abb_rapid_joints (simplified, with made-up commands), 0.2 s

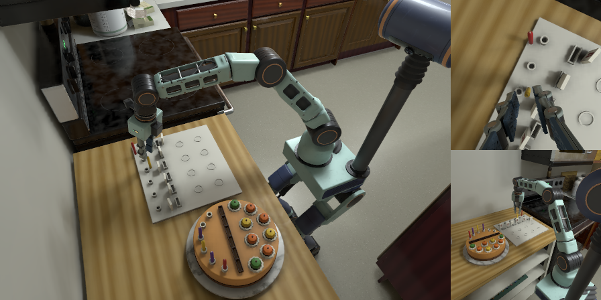R joints 17 36 11 62 -15 74 -135, 648 -149 988, 14 -15 -98, -76 -65 -1, 25. Torso joints 229. Base. Camera 672 581 1759, -27 -61 -75, -92 39 1
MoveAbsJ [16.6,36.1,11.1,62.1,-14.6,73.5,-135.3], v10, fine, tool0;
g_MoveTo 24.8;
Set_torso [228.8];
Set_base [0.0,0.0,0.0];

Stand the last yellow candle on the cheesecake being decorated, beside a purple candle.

MoveAbsJ [16.7,36.2,11.1,64.6,-14.8,71.0,-134.8], v100, fine, tool0;
g_MoveTo 21.4;
Set_base [-0.1,-0.1,0.0];
